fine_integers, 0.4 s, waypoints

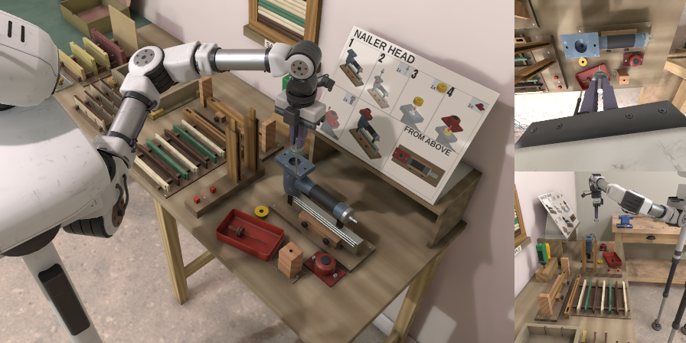R 731 -72 320, -1 -1 -100, 24 -97 1, 10. Base. Camera 92 -714 1110, 44 55 -70, 78 -62 0
73095,-7180,31978,31057,3777,-150,1029,0,0,0

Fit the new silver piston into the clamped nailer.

77760,-1928,31163,31328,1297,-14,0,-3,1,0
